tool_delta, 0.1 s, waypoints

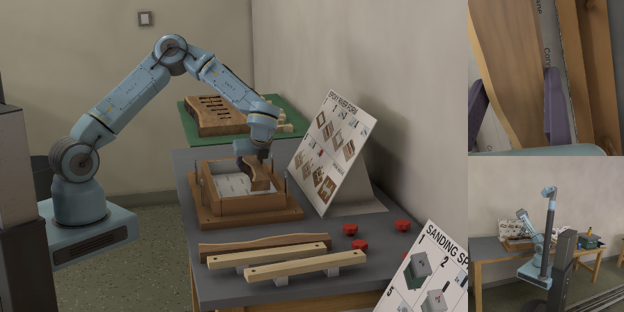R 46 588 1763, -8 84 54, 99 0 16, 51. Base. Camera 693, -1 31 95, 100 5 0

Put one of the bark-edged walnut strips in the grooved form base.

R498500505501503500491 B500500500
